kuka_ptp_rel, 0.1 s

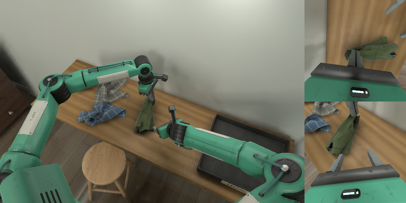R joints 118 27 -132 113 -118 20 -125, 603 -19 72, 42 53 -74, 80 -61 2, 78. L joints 91 25 -88 72 98 -83 -43, 713 95 88, 1 -22 -98, -100 0 -1, 2. Torso joints 574. Base. Camera 133 -191 927, 53 26 -80, 44 -90 0

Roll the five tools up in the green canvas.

R: PTP_REL {A1 0.01, A2 -0.09, A3 -0.06, A4 -0.13, A5 0.59, A6 -0.18, A7 -0.50}
R: GRIP(81.1)
L: GRIP(0.0)
